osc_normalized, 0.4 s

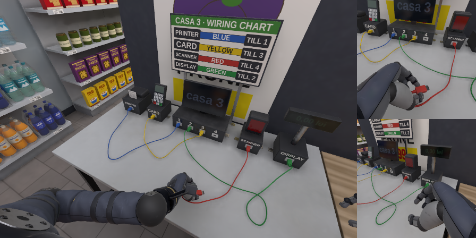R 441 -332 178, -3 65 -76, 98 17 10, 15, tips 14 26 124, 15 68 125, 7 43 74, -10 40 66, -21 39 59. L 387 72 80, 24 -56 -79, -90 -44 4, 5, tips 15 -33 124, 16 -60 125, 7 -44 64, -10 -42 57, -22 -41 52. Base. Head 22 40. Camera 128 32 631, 71 29 -64, 38 -93 0

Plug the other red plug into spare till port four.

[0.000, 0.000, 0.000, 0.000, 0.000, 0.000, 0.69, 0.000, 0.000, 0.000, 0.000, 0.000, 0.000, 0.000, 0.000, 0.000, 0.000, 0.000, 0.000, 0.000, 0.000, 0.000, 0.416, -0.029, 0.137, -0.040, 0.049, 0.419, 1.00, 0.000, 0.000, 0.000, 0.000, 0.000, 0.000, 0.000, 0.000, 0.000, 0.000, 0.000, 0.000, 0.000, 0.000, 0.000, 0.000, 0.000, 0.000, 0.000, 0.000]
